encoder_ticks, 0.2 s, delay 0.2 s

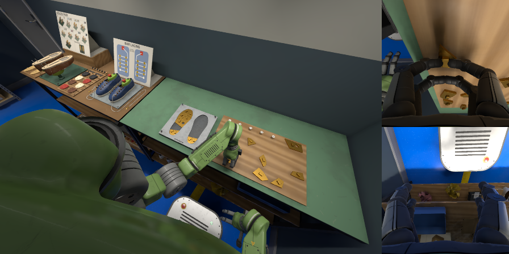R joints -5 -43 4 123 149 101 64, 189 -188 686, 0 0 -100, 0 100 0, 126, tips 18 -74 147, 18 74 147, -18 74 147, -18 -74 147. L joints -27 -16 61 63 151 126 -18, 431 -51 843, -2 -27 -96, 100 -7 0, 7, tips 18 11 130, 18 -12 130, -18 -5 129, -18 5 129. Torso joints 697. Base. Head 27 54. Camera 95 32 1534, 52 26 -81, 46 -89 0
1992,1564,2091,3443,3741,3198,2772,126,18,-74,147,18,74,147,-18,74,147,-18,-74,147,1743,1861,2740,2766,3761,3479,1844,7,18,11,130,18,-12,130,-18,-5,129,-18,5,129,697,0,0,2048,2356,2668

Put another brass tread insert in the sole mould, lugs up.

1991,1564,2091,3443,3740,3198,2773,126,18,-74,147,18,74,147,-18,74,147,-18,-74,147,1789,1832,2832,2746,3702,3591,1690,0,18,5,127,18,-3,125,-18,2,125,-18,-2,125,697,0,0,2048,2356,2668
